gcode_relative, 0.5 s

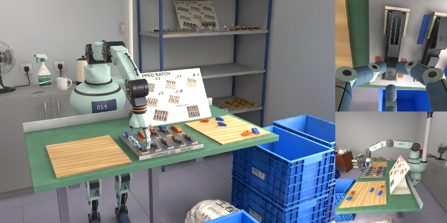R 698 11 45, 3 3 -100, 39 92 4, 27, tips 0 -16 146, 12 9 147, -30 17 147. Base. Camera 1967 -436 603, -87 39 -29, 41 91 -1

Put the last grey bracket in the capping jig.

G91 G1 X-0.2 Y-0.1 Z-2.1 A0.0 B0.0 C0.0 S36.8
M100 (thumb) 0.0 -14.6 -0.5
M100 (index) 12.0 9.8 1.8
M100 (middle) 5.1 -3.1 0.1
